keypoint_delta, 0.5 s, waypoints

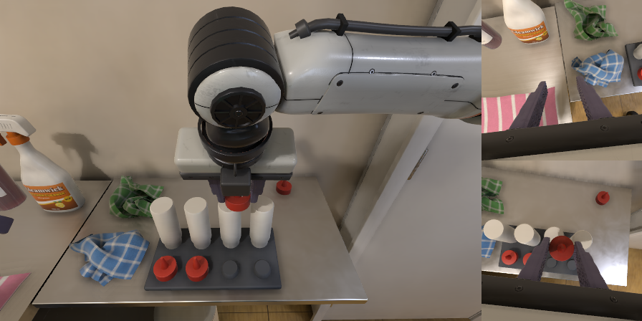R -5 278 271, 0 90 43, 100 0 0, 44. L -407 289 216, 0 91 42, 100 0 -1, 55. Base. Head 0 37. Camera 1379, 0 60 80, 100 0 0

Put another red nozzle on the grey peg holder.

R483531445505500499496500499 L500500500 B500500500
